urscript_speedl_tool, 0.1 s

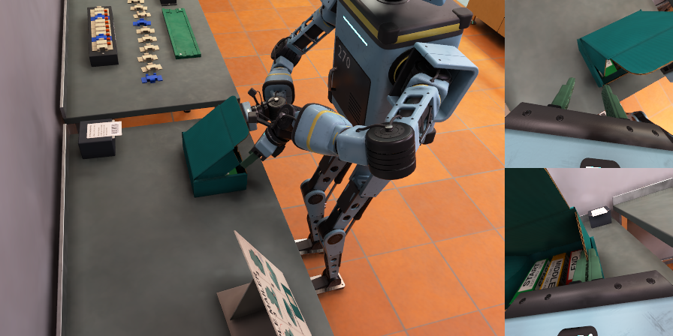R -54 969 1180, -96 18 -22, -22 4 97, 2. L 46 883 924, -52 84 14, 40 9 91, 51. Base. Camera 1876, 4 71 71, 100 -6 0

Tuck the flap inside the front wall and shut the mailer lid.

speedl(in_tool([0.000, 0.000, 0.000, 0.00, 0.00, 0.00]), a=5) # right
rq_move(255) # right
speedl(in_tool([0.097, -0.034, -0.026, -0.50, -0.53, 0.66]), a=5) # left
rq_move(123) # left
set_base([0.000, 0.000, 0.00])
